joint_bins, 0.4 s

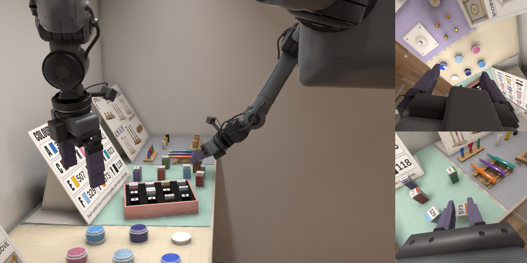R joints 51 68 -114 73 22 -17 -74, 510 -597 56, 77 -19 -61, -24 -97 0, 29. L joints 105 40 -118 107 -58 7 -141, 483 166 265, 5 -19 -98, 88 -46 14, 94. Torso joints 627. Base. Camera 18 846 533, 31 -92 -24, -95 -32 -1

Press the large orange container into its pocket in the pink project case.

140 145 131 153 119 127 116 52 128 128 128 128 128 128 128 255 128 128 128 128
